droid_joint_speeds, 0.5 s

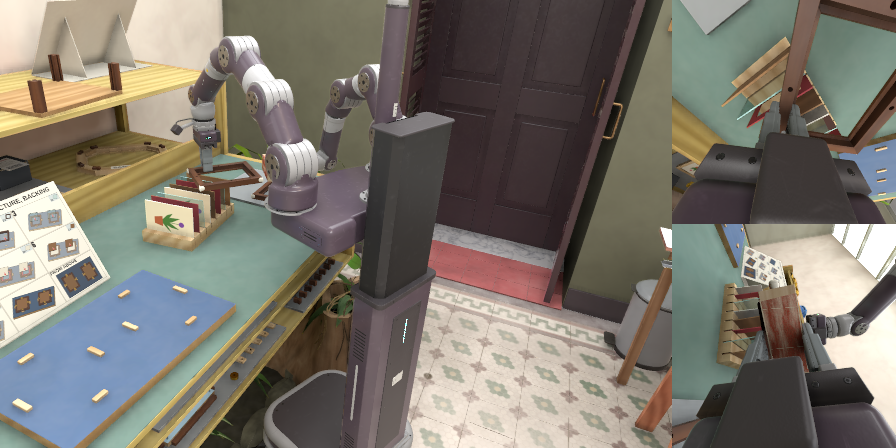R joints 13 33 70 63 -97 -96 -79, 402 -40 180, 7 99 7, -5 -7 100, 50. L joints -6 37 10 83 1 50 -101, 523 134 186, -1 -1 -100, -95 30 0, 15. Torso joints 790. Base. Camera -789 947 786, 60 -65 -46, -71 -70 6

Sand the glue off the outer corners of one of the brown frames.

[-0.01, 0.12, -0.11, -0.12, 0.02, -0.01, 0.12, 0.56, 0.13, -0.12, 0.06, 0.14, 0.00, -0.09, 0.76, 1.00, 0.000, 0.000, 0.000, 0.000]
